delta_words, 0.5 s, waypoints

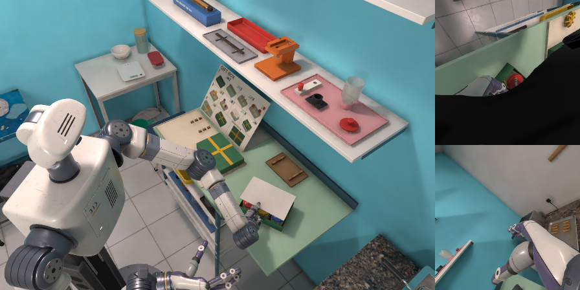R 14 820 345, 68 -3 73, 73 -8 -68, 96, tips 15 -12 123, 21 106 124, 4 106 125, -13 107 122, -28 104 102. L 176 1139 702, 54 1 84, 24 -96 -14, 0, tips 15 -40 124, 23 -57 124, 6 -52 125, -10 -43 56, -22 -42 51. Camera 1248, 1 74 68, 100 -1 0

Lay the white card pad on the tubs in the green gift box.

R right 0 tipaway 0 L left 7 down 32 near 17 tipaway 1 ccw 1t499491497i500503499m500504497r500500500l500500500
